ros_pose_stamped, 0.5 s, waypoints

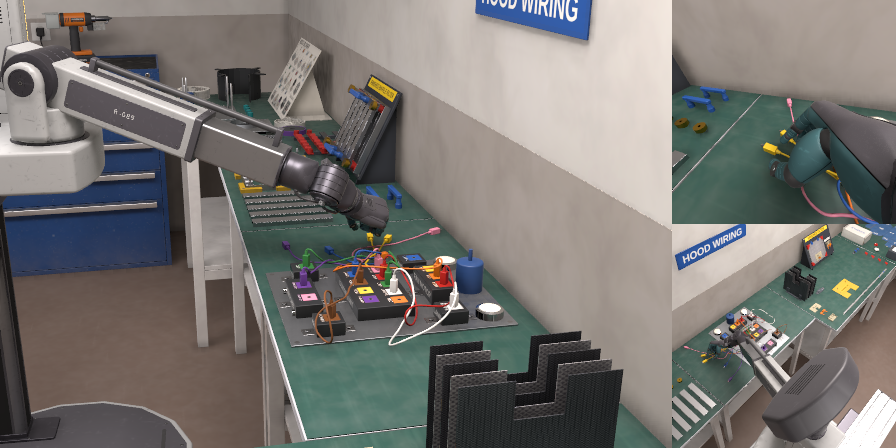R 725 -43 49, -3 64 -77, 100 6 1, 12, tips 15 26 122, 15 69 123, 7 36 87, -9 32 78, -18 32 70. Base. Camera 382 -1828 678, 14 93 -33, 99 -15 0
pose: {position: {x: 0.7251, y: -0.0425, z: 0.0486}, orientation: {x: -0.644, y: -0.684, z: -0.237, w: 0.247}}
gripper: {position: 0.0118}
thumb: {thumb_x: 0.0153, thumb_y: 0.0259, thumb_z: 0.1221}
index: {index_x: 0.0150, index_y: 0.0691, index_z: 0.1230}
middle: {middle_x: 0.0066, middle_y: 0.0362, middle_z: 0.0868}
ring: {ring_x: -0.0089, ring_y: 0.0319, ring_z: 0.0784}
little: {little_x: -0.0182, little_y: 0.0318, little_z: 0.0702}
base: {forward: 0.0000, left: 0.0000, turn_left: 0.000}

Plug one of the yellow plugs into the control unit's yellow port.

pose: {position: {x: 0.7397, y: -0.0200, z: 0.0190}, orientation: {x: -0.683, y: -0.646, z: -0.250, w: 0.232}}
gripper: {position: 0.0090}
thumb: {thumb_x: 0.0153, thumb_y: 0.0279, thumb_z: 0.1221}
index: {index_x: 0.0150, index_y: 0.0671, index_z: 0.1230}
ring: {ring_x: -0.0090, ring_y: 0.0319, ring_z: 0.0780}
little: {little_x: -0.0176, little_y: 0.0318, little_z: 0.0704}
base: {forward: -0.0001, left: 0.0001, turn_left: 0.000}
